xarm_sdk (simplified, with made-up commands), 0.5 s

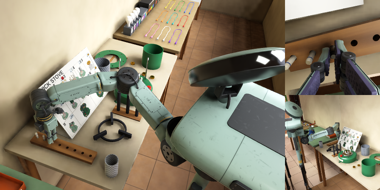R 753 219 55, 0 0 -100, -100 -7 0, 6. Base. Camera 93 538 959, 39 -63 -67, -80 -60 10
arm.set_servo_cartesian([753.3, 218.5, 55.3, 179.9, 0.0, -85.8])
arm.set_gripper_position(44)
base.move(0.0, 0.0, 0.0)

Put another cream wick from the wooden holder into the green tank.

arm.set_servo_cartesian([741.5, 193.4, 118.2, 180.0, 0.0, -89.1])
arm.set_gripper_position(0)
base.move(-0.1, -0.1, 0.0)
